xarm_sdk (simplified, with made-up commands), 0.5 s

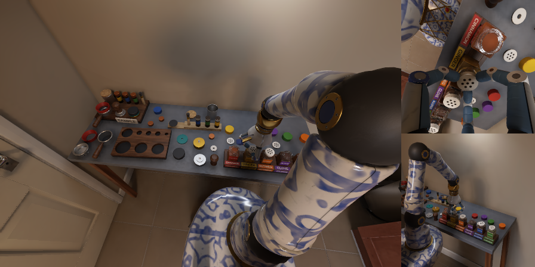R 377 -20 920, -1 0 -100, 100 0 -1, 33, tips 0 -25 132, 21 12 131, -22 12 131. Base. Camera 12 159 1519, 58 7 -81, 11 -99 0
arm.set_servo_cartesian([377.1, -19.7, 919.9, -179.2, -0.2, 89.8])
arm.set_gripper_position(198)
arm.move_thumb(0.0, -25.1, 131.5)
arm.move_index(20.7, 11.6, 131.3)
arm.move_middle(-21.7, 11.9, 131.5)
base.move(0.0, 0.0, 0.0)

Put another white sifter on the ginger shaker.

arm.set_servo_cartesian([377.1, -19.5, 914.3, -179.2, -0.2, 89.8])
arm.set_gripper_position(225)
arm.move_thumb(0.0, -28.3, 132.1)
arm.move_index(22.5, 12.6, 131.8)
arm.move_middle(-24.1, 13.0, 131.8)
